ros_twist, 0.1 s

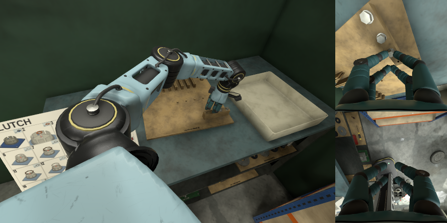R 434 -260 273, 0 0 -100, -30 -96 0, 15, tips 19 -16 131, 19 15 131, -19 16 131, -19 -16 131. L 546 400 69, -13 14 -98, -75 -66 0, 8, tips 18 11 130, 19 -13 130, -19 -6 130, -19 4 131. Base. Head 58 49. Camera 95 67 638, 34 56 -75, 85 -52 0

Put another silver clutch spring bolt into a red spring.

right_twist: {linear: {x: 0.003, y: -0.001, z: -0.002}, angular: {x: 0.00, y: 0.00, z: 0.00}}
right_gripper: {position: 0.015}
right_thumb: {thumb_x: 0.000, thumb_y: 0.000, thumb_z: 0.000}
right_index: {index_x: 0.000, index_y: 0.000, index_z: 0.000}
right_middle: {middle_x: 0.000, middle_y: 0.000, middle_z: 0.000}
right_ring: {ring_x: 0.000, ring_y: 0.000, ring_z: 0.000}
left_twist: {linear: {x: -0.004, y: 0.004, z: 0.173}, angular: {x: 0.03, y: -0.01, z: 0.13}}
left_gripper: {position: 0.000}
left_thumb: {thumb_x: 0.000, thumb_y: 0.000, thumb_z: 0.000}
left_index: {index_x: 0.000, index_y: 0.000, index_z: 0.000}
left_middle: {middle_x: 0.000, middle_y: 0.000, middle_z: 0.000}
left_ring: {ring_x: 0.000, ring_y: 0.000, ring_z: 0.000}
cmd_vel: {linear: {x: 0.000, y: 0.000}, angular: {z: 0.00}}
head: {pan: 0.00, tilt: 0.00}
